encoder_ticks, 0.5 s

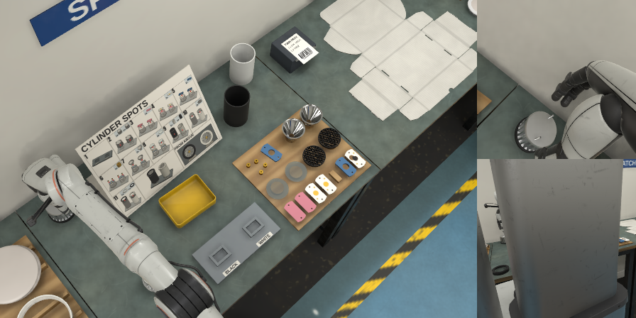R joints 2 51 52 -10 46 -15, 902 -2 125, 0 0 -100, 100 0 0, 92, tips 21 10 177, 34 123 178, 9 124 178, -14 57 94, -30 56 85. Torso joints 468. Base. Camera 156 124 1566, 27 -36 -89, -75 -66 4
2069,2627,2642,1930,2577,1878,92,21,10,177,34,123,178,9,124,178,-14,57,94,-30,56,85,468,0,0,2048

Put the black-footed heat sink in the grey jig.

2073,2660,2672,1957,2502,1890,93,21,9,177,34,123,178,9,124,178,-14,57,94,-30,56,85,468,0,0,2048
